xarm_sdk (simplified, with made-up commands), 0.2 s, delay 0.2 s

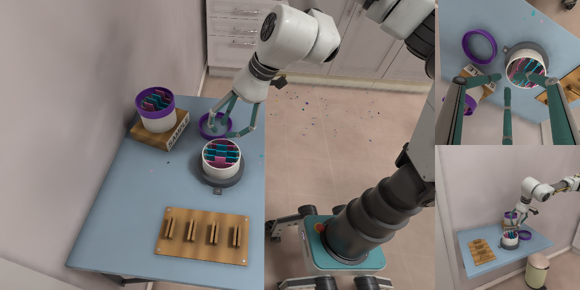R 522 -113 133, 35 -7 -93, 14 99 -2, 28, tips 0 -21 200, 17 10 200, -18 10 200. Base. Camera 541 330 623, -1 -62 -79, -100 0 1
arm.set_servo_cartesian([522.5, -113.1, 133.1, -178.5, 21.2, 172.7])
arm.set_gripper_position(136)
arm.move_thumb(0.0, -20.9, 199.9)
arm.move_index(17.2, 10.0, 199.5)
arm.move_middle(-17.6, 10.2, 199.7)
base.move(0.0, 0.0, 0.0)

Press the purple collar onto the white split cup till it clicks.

arm.set_servo_cartesian([536.9, -204.5, 128.1, -179.7, 5.5, 172.5])
arm.set_gripper_position(384)
arm.move_thumb(0.0, -48.6, 200.0)
arm.move_index(41.8, 24.4, 199.6)
arm.move_middle(-42.4, 24.3, 199.8)
